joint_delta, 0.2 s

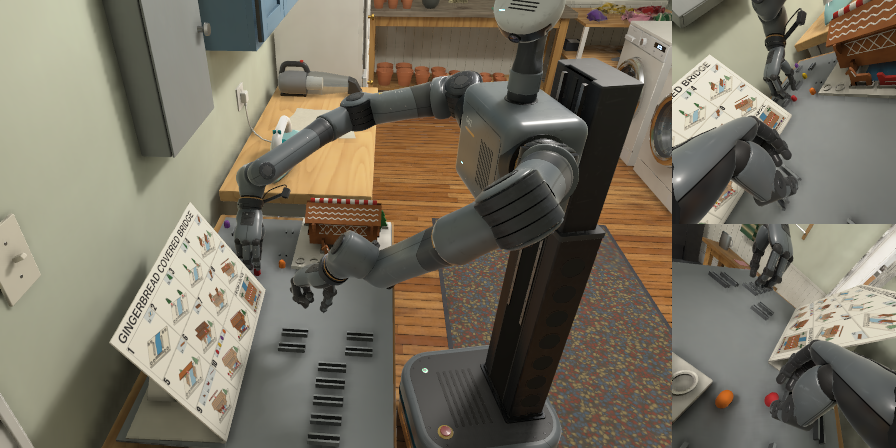R joints 66 41 -70 68 112 -50 -54, 673 -70 830, 1 7 -100, 20 98 8, 24, tips 17 27 123, 25 67 125, 6 67 124, -13 40 67. L joints 99 77 -131 123 29 -15 70, 534 158 876, 0 0 -100, -77 64 0, 24, tips 17 -27 123, 25 -67 124, 6 -67 124, -13 -40 66. Torso joints 640. Base. Camera 578 965 1638, -9 -82 -56, -99 12 -1

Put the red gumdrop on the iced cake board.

R492489497491491509500499t500500500i500500500m500500500r500500500 Li500500500m500500500r500500500 B500500500
